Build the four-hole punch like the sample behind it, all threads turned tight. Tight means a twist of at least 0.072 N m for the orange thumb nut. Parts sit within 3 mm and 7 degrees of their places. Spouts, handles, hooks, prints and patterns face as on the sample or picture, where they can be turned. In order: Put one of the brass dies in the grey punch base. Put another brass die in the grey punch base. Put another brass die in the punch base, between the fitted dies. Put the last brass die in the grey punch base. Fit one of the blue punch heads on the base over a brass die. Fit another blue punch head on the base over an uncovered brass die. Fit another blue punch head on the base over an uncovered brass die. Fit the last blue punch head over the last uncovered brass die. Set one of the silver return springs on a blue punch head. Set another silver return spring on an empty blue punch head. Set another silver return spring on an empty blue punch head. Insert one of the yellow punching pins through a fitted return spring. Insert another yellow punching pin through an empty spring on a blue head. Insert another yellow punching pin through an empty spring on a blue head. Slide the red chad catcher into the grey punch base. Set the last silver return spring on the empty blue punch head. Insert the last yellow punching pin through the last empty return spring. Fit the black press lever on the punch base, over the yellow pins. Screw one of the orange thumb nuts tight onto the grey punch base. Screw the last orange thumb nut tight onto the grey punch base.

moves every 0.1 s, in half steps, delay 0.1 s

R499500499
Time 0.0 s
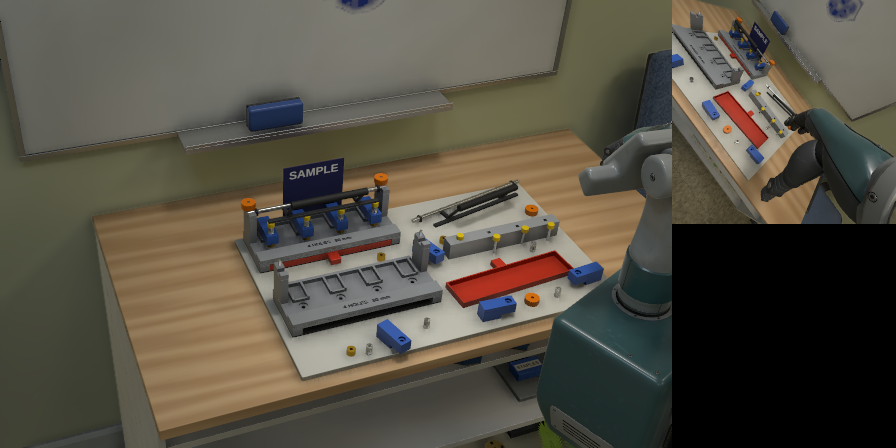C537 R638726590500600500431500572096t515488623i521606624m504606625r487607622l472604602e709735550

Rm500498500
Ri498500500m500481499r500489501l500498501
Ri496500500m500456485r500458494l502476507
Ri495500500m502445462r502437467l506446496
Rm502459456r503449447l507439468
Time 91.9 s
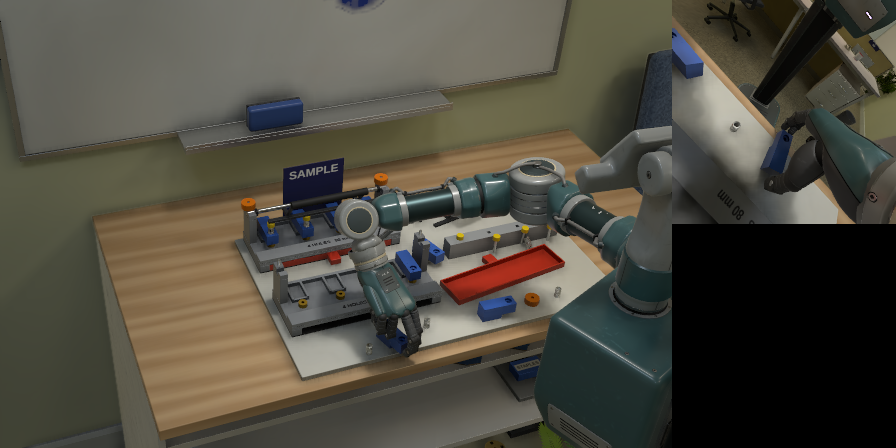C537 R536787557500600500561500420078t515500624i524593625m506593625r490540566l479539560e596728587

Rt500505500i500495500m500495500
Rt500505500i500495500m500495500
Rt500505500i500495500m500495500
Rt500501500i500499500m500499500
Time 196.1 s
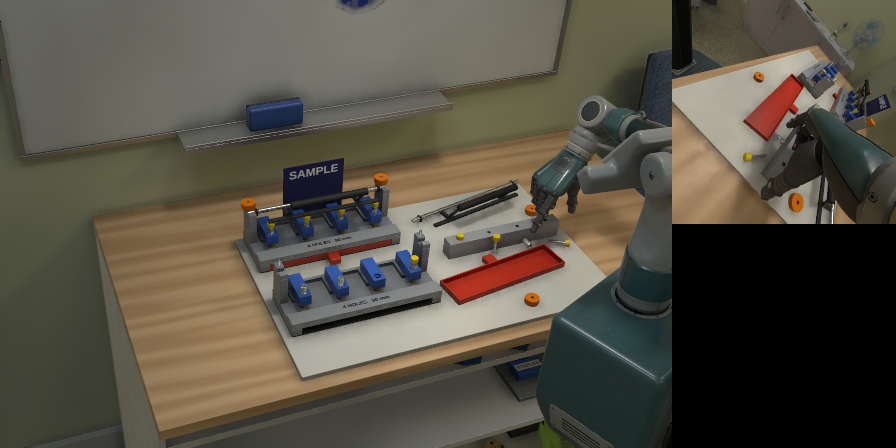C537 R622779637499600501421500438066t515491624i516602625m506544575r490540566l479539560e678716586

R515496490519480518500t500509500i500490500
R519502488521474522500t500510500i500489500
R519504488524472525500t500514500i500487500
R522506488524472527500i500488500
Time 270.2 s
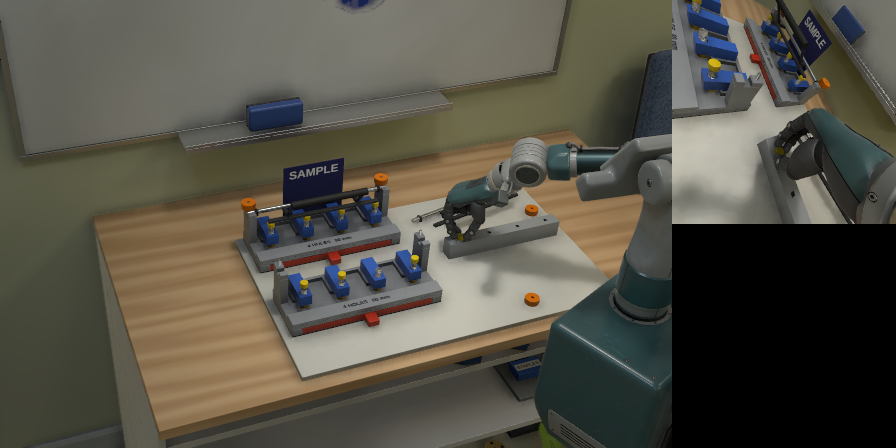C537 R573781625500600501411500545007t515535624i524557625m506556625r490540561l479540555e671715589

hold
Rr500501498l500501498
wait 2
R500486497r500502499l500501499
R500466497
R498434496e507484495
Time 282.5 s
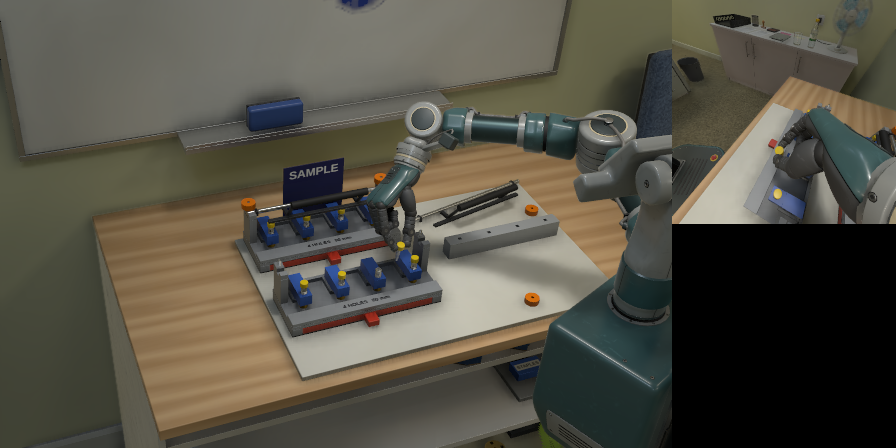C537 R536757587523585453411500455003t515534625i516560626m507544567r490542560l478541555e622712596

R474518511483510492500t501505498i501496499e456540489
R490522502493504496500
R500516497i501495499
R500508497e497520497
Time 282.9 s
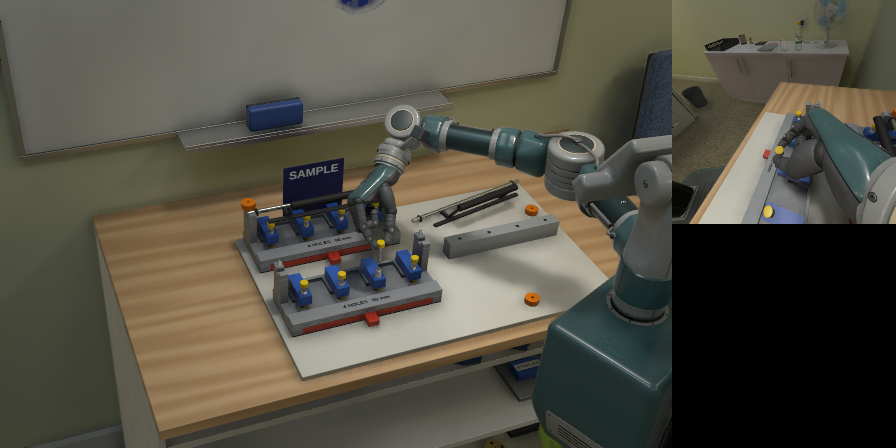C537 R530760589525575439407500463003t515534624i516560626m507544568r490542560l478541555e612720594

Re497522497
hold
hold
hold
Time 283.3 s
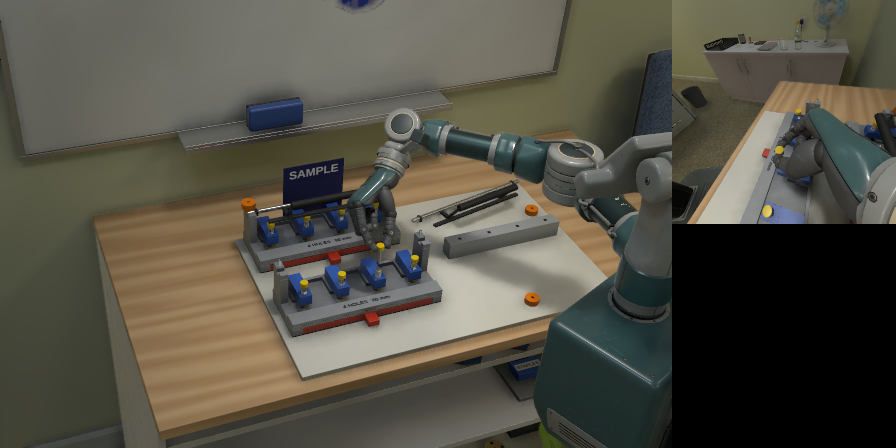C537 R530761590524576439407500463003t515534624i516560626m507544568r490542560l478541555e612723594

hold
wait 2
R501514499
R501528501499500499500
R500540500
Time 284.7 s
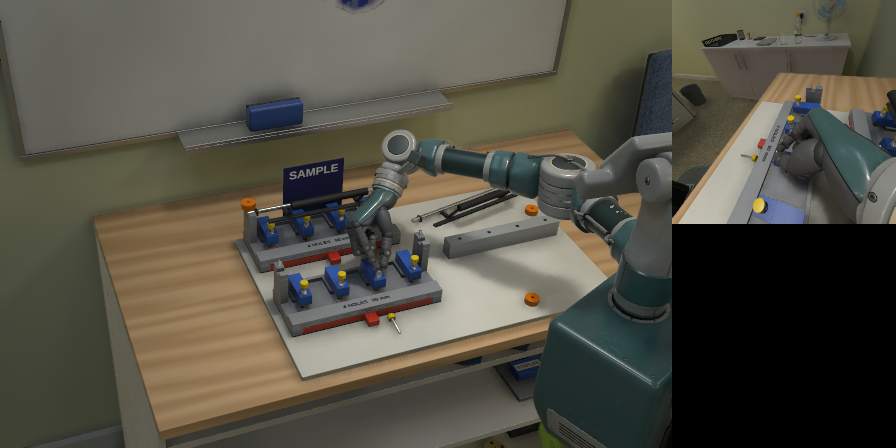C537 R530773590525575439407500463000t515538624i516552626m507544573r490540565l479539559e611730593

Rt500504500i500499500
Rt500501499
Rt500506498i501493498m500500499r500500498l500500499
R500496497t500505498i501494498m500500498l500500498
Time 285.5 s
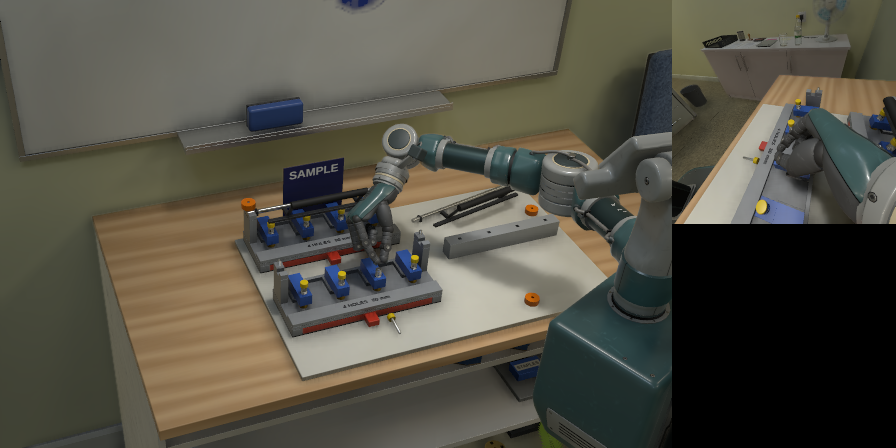C537 R530770590525575439407500463000t515539624i516553625m507544572r490540565l479539558e611728593

R508468477525500512500t500494500i499507500
R513496466536502517500e571474514
R517522458546502521500
R518536454549502524500
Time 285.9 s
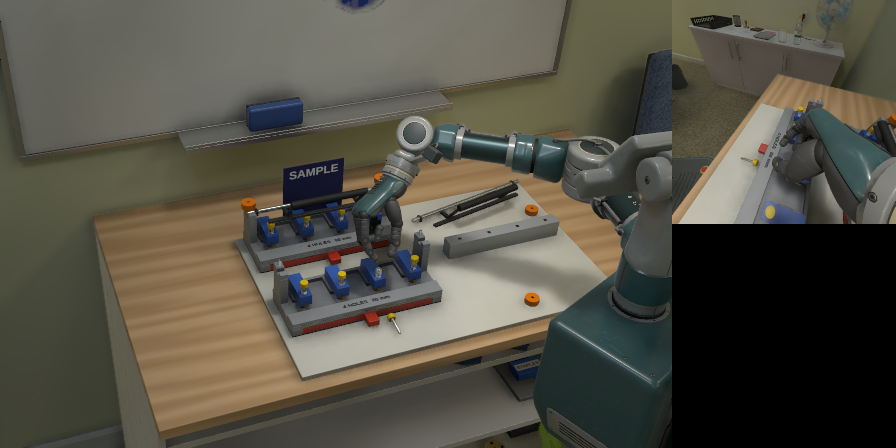C537 R531765586516588456407499464009t515530624i515564625m507543574r490540566l478539560e621722596

R518544451550500525500
R518546451550500525500
R518550451550498525500
R517550456543498524500e537494499
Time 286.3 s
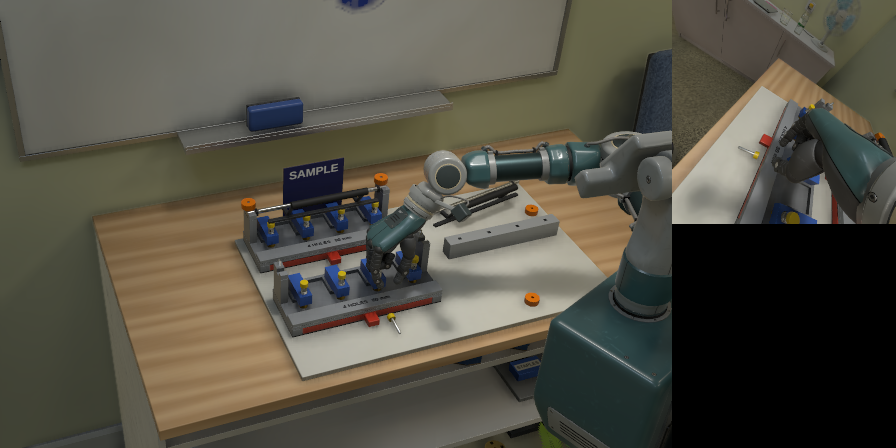C537 R535775577499600491407496463009t515529624i515564625m507543574r490540566l478539560e636720597

R510540468529498516500e520496499
R505530483516498509500
R501518493
R500510497
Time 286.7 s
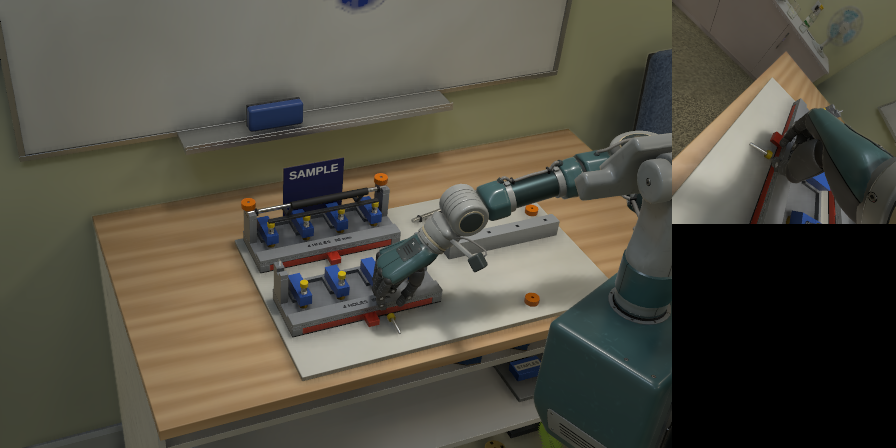C537 R536784573488599510408493461009t515529624i515564625m507543574r490540566l478539560e641720597

hold
R500500497
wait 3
R503506497
R504514496500502500500
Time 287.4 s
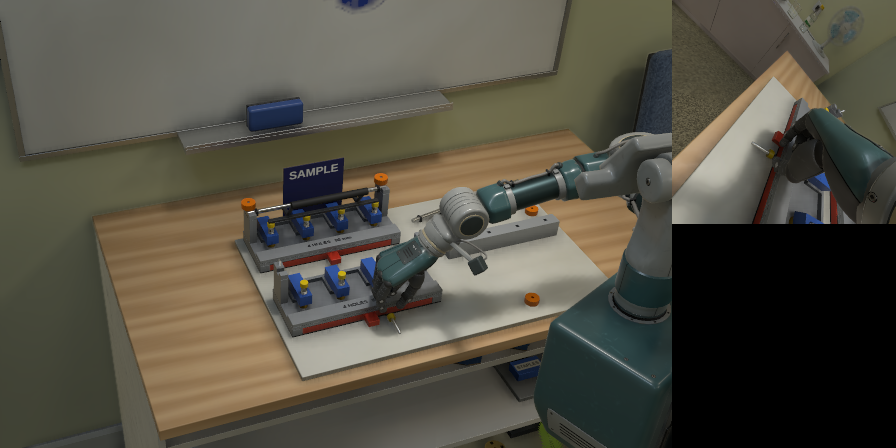C537 R536784573488599510408493461009t515529624i515564625m507543574r490540566l478539560e641720597

R504520496
R503520497
R501518499
R500516497
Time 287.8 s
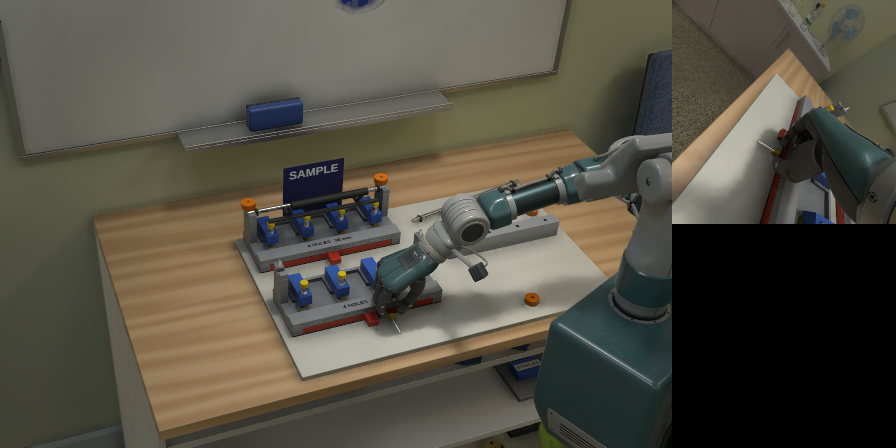C537 R537788573488599510408493462009t515529624i515564625m507543574r490540566l478539560e641722597

hold
R500502497
hold
Rt500500501
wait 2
Rt500499500
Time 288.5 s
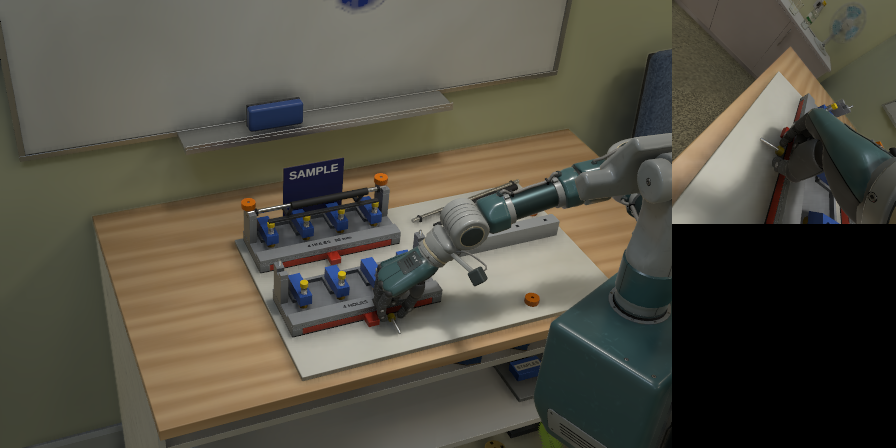C537 R537790573488599510408493462009t515530625i515564625m507543574r490540566l478539560e641723597

hold
Rt500503500i500498500
Rt500505500i500495500
R499500499
Rt500506500i501495500
Rt500506500i501495500
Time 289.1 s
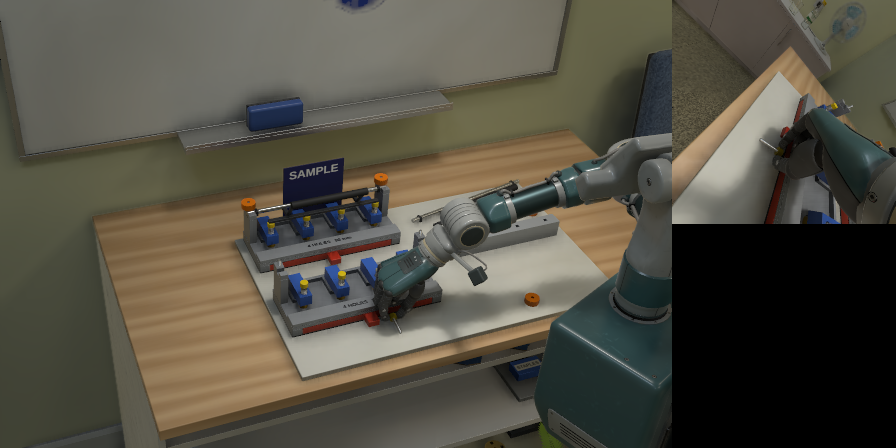C537 R537790573488599510408493462005t515532625i516560626m507543574r490540566l478539560e641723597

Rt500503499i500499500
Rt500507497i500495498m500500499r500500499l500500499
R498502496501502499500t501509497i501493497m500500497r500500497l501500497
R501496493501508499500
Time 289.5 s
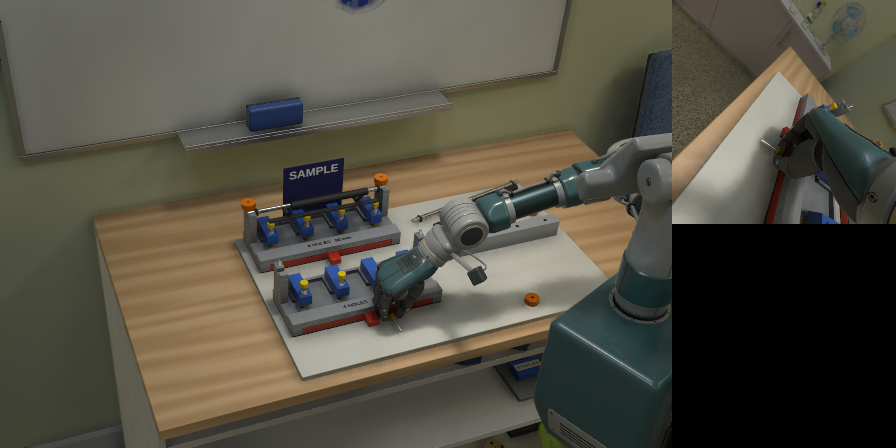C537 R537790573489599510408493462003t515533625i516559626m507543573r490540565l478540559e641723597

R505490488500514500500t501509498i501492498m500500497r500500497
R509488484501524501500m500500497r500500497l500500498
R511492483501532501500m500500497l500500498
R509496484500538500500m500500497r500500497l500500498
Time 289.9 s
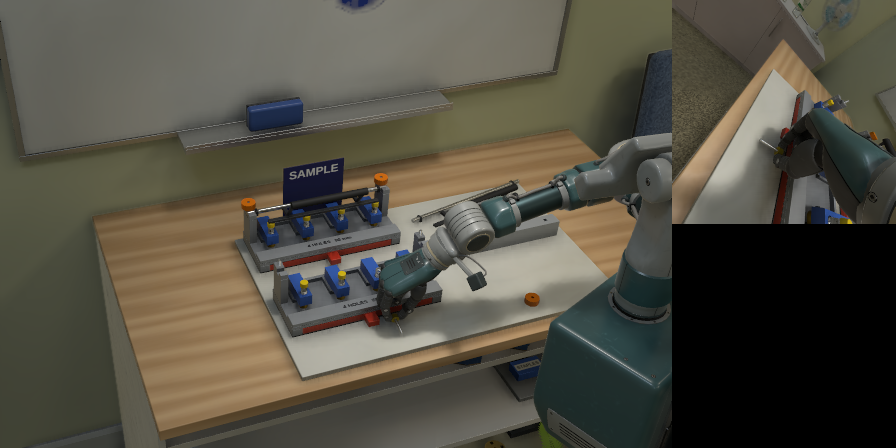C537 R538788571490599512404494474000t515536624i516556625m507543569r490540561l479540556e642723597

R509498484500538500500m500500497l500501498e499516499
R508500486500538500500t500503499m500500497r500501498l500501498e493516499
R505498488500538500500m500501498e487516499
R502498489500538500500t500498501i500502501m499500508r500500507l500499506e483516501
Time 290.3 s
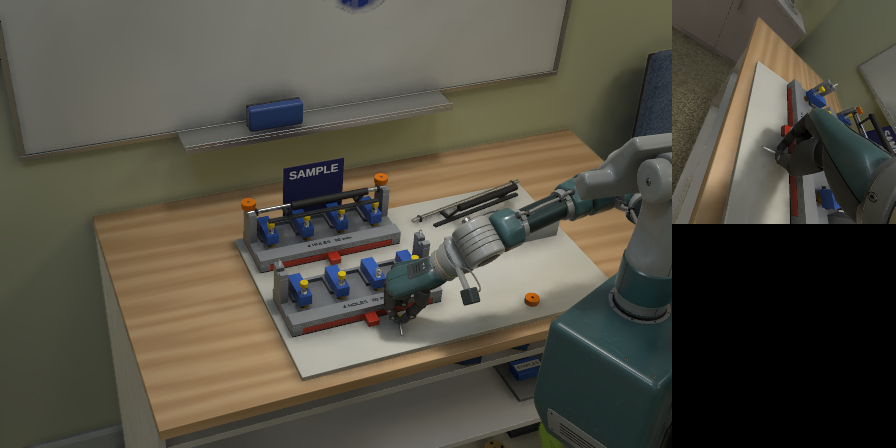C537 R540788568494599514400494502000t515540623i517553624m507543566r490540559l478541553e642727596

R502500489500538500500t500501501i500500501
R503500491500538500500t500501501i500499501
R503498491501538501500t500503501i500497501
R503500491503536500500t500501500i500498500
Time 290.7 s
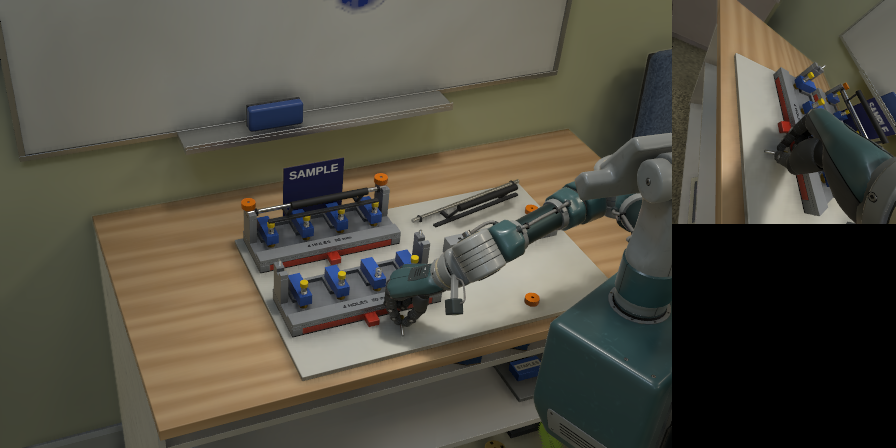C537 R541788567498599515405493530000t515540624i516554626m506543574r490540566l478539559e637731596

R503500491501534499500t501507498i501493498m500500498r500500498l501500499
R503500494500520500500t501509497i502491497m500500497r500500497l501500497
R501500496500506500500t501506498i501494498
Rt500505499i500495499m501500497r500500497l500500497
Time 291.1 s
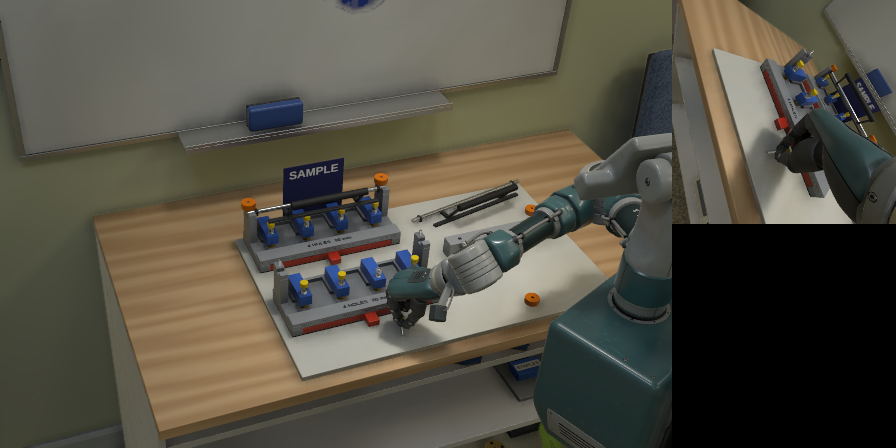C537 R542788566500599516412493547000t515541624i517552626m506543572r490540564l479539558e631734596

Rm501500497
R500494500500498500500t500503499i500497499m500500498
R500484500500492500500t501496499i500504500m500500501r500500501l500500501
R500482506500480497500t500488500i499512500m500500504r500501503l500500503
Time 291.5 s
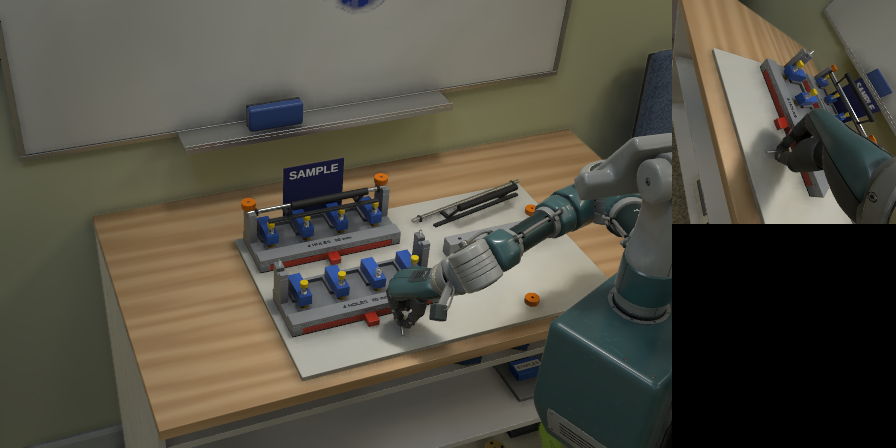C537 R542788566500599515412493547000t515541625i516552626m507543569r490540561l479539555e631734596

R498488511498466496500t500486500i499515500m500500505r500501504
R499494516497456494500i499511500m500500502
R499498518498452493500t500495500m500500502l500500502
R499500516500456494500r500500501
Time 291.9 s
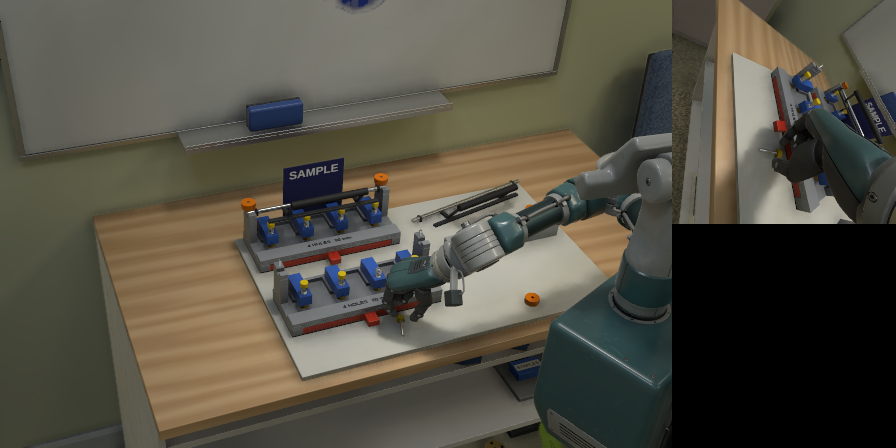C537 R542785569500599514402497522012t515527625i515566626m507543573r490541565l479539558e637730596

R498500511500466497500
R499498507500476497500
Re504486501
R500500500500496500500
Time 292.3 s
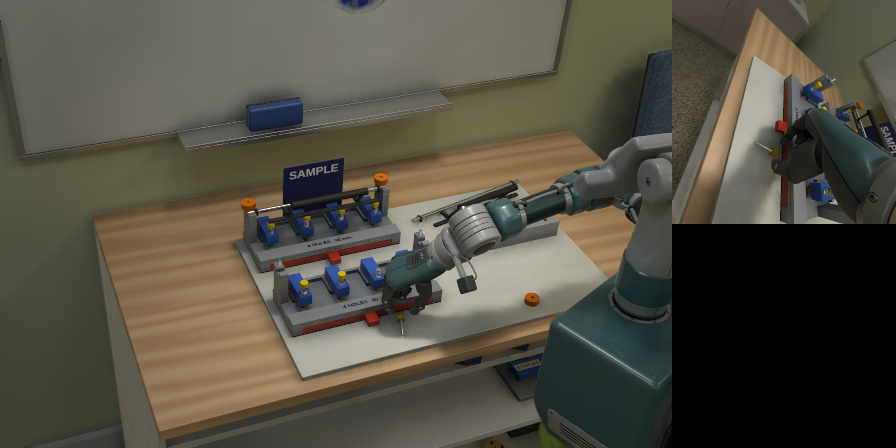C537 R541785572500599514400500499014t515527625i515567626m507543574r490541566l478539560e641726596

R500500497500498500500
R500500497
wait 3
R500508497500496500500
R498516496500494500500
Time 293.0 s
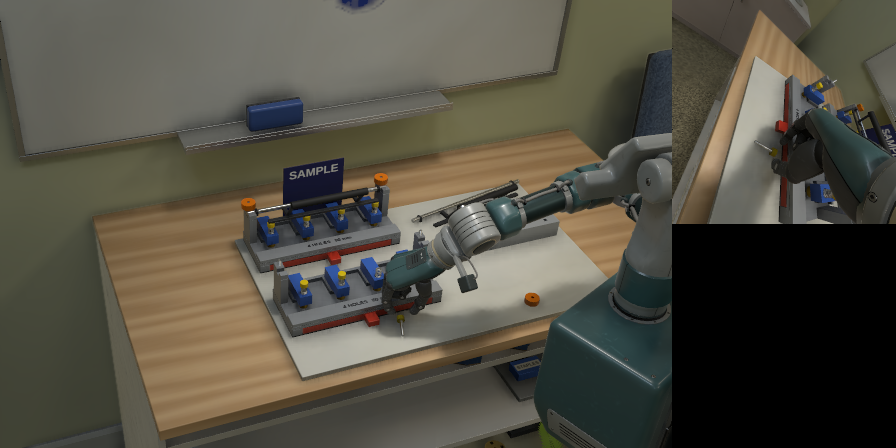C537 R541785572499599514400500498014t515527625i515567626m507543575r490541566l478539560e641725597

R499520499
R500518497500498500500
R500512497
hold
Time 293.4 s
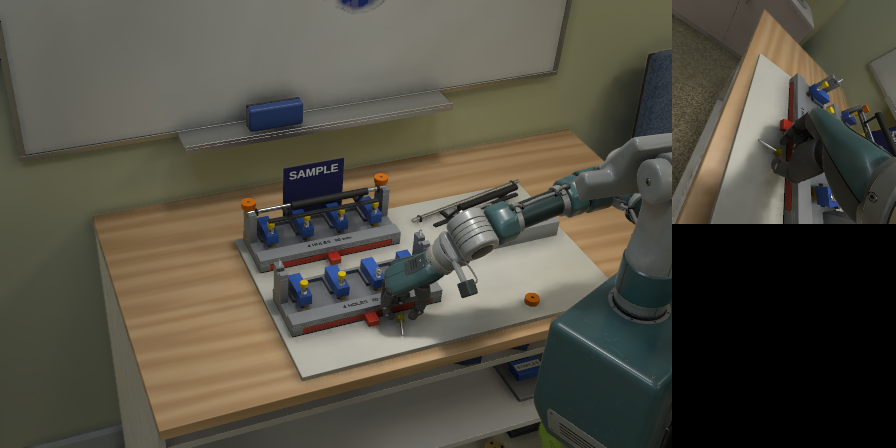C537 R541789572499599514400500495014t515527625i515567626m507543575r490541566l478539560e641727596

hold
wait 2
Rt500506500i500494500
R500500497
Rt500506500
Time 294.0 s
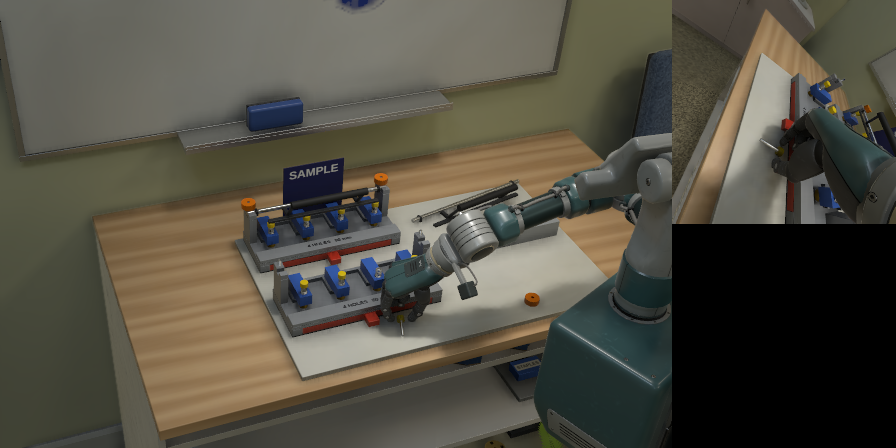C537 R541790572499599514400500495010t515529625i515564626m507543575r490541566l478539560e641727596

Rt500505499i500495499m500500499r500500499l501500499
Rt500501500i500499500m499500500r500499500l501500500
hold
hold
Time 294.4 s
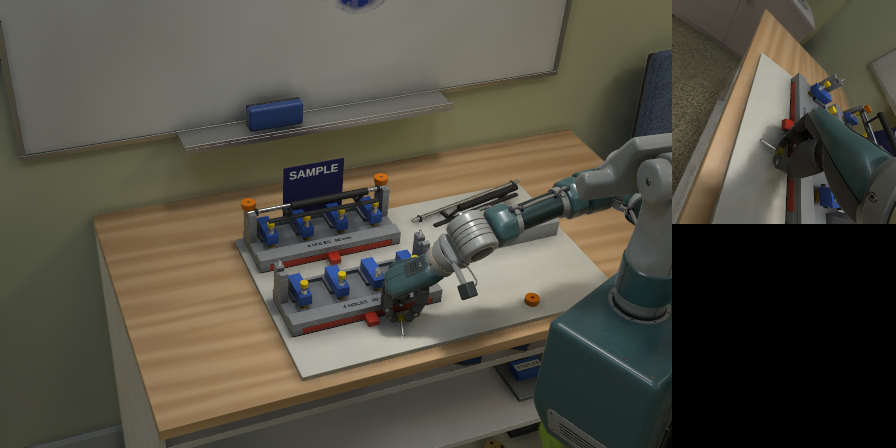C537 R541790572499599514400500495004t515533624i515561626m506543574r491540566l479539559e641727596

hold
hold
Ri500499499
hold
Rt500501499
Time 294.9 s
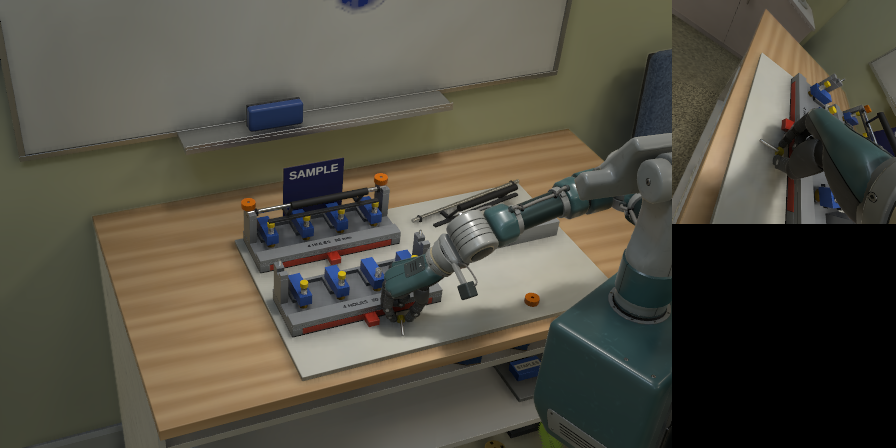C537 R541790571499599514400500495004t515533625i516561626m506543574r491540566l479539560e641727596

hold
hold
Rt500502500
R501498496500508500500t501506499i501495499m501500498r499501498l500500499
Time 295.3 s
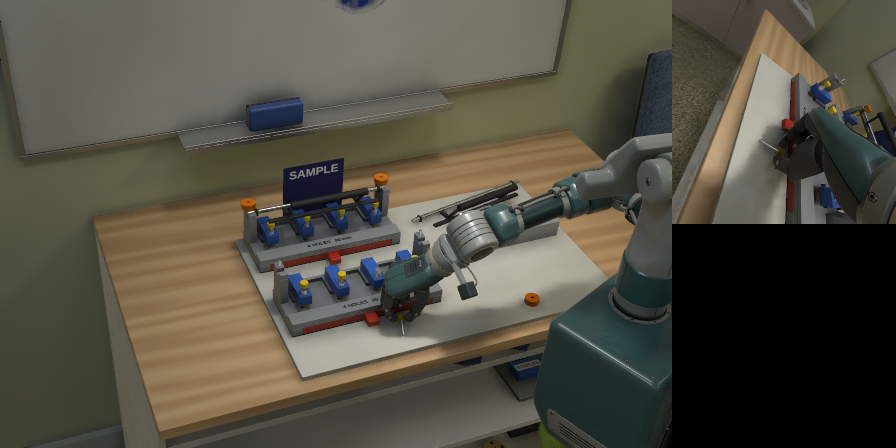C537 R541790572499599514400500495004t515533624i516560625m506544575r491540566l479539560e641727596

R504494493500520500500t501507498i501494498m501500497r500500497l500500497
R505492488500534500500m500500497
R504492487500544500500m500500497r500500497l500500497
R505496486501550499500m500500497r500500497
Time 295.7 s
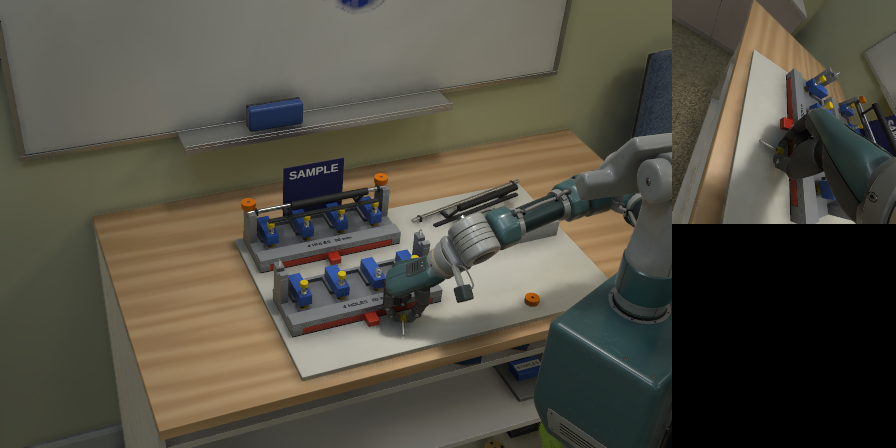C537 R542789571501599513400500509002t515534624i516559625m507544572r490540564l479539557e640729596

R506498484501552499500m500500497r500500497l500500498
R506498484501550501500m500500497r500500497l500501498e459512497
R507500487501550501500
R507500487501552499500t500506499m500500497r500501498l500501498
